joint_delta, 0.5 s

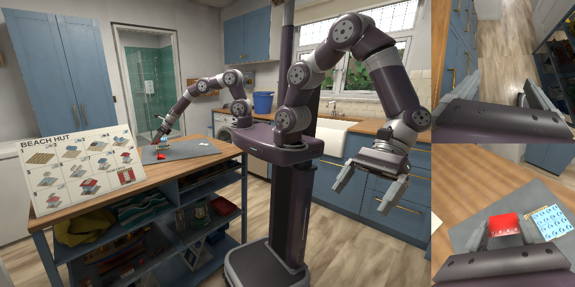R joints 46 17 73 44 56 14 111, 486 -560 100, 57 -30 -76, -46 -89 0, 62. L joints 100 14 24 113 57 52 34, 156 515 183, 67 3 -74, 1 -100 -3, 94. Torso joints 768. Base. Camera 623 759 464, -37 -88 -31, -91 40 -4

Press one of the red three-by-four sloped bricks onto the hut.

R473632147814510313666489 B500500500
